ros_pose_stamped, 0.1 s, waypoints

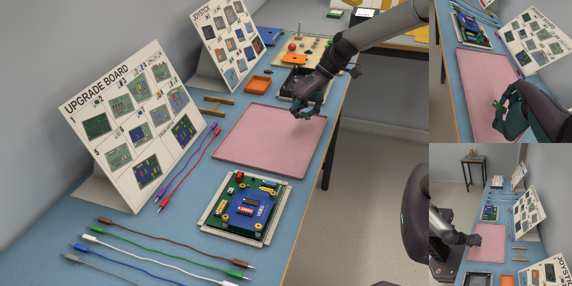R 449 -202 47, 0 1 -100, 77 64 0, 5, tips 18 32 107, 18 59 108, 7 45 63, -10 43 56, -22 42 51. Base. Camera 276 859 693, 33 -75 -57, -92 -39 -3
pose: {position: {x: 0.4488, y: -0.2017, z: 0.0472}, orientation: {x: -0.425, y: -0.905, z: -0.002, w: 0.002}}
gripper: {position: 0.0046}
thumb: {thumb_x: 0.0183, thumb_y: 0.0325, thumb_z: 0.1067}
index: {index_x: 0.0181, index_y: 0.0591, index_z: 0.1083}
middle: {middle_x: 0.0065, middle_y: 0.0450, middle_z: 0.0630}
ring: {ring_x: -0.0099, ring_y: 0.0432, ring_z: 0.0559}
little: {little_x: -0.0216, little_y: 0.0416, little_z: 0.0511}
base: {forward: 0.0000, left: 0.0000, turn_left: 0.000}

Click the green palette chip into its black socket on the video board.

pose: {position: {x: 0.4563, y: -0.1560, z: 0.0626}, orientation: {x: -0.550, y: -0.835, z: -0.002, w: 0.002}}
gripper: {position: 0.0003}
thumb: {thumb_x: 0.0183, thumb_y: 0.0362, thumb_z: 0.1049}
index: {index_x: 0.0188, index_y: 0.0536, index_z: 0.1056}
middle: {middle_x: 0.0066, middle_y: 0.0444, middle_z: 0.0626}
ring: {ring_x: -0.0100, ring_y: 0.0435, ring_z: 0.0556}
little: {little_x: -0.0210, little_y: 0.0408, little_z: 0.0519}
base: {forward: 0.0002, left: -0.0002, turn_left: -0.001}
